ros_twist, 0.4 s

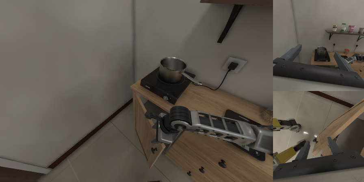R 307 -102 393, 13 25 -96, 97 -22 7, 60. L 332 262 912, 68 -73 -7, -73 -66 -16, 110. Camera 121 -4 882, 71 -4 -71, -5 -100 0

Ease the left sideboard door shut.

right_twist: {linear: {x: -0.047, y: 0.076, z: -0.108}, angular: {x: -0.65, y: 0.35, z: 0.59}}
right_gripper: {position: 0.060}
left_twist: {linear: {x: 0.000, y: 0.000, z: 0.000}, angular: {x: 0.00, y: 0.00, z: 0.00}}
left_gripper: {position: 0.110}
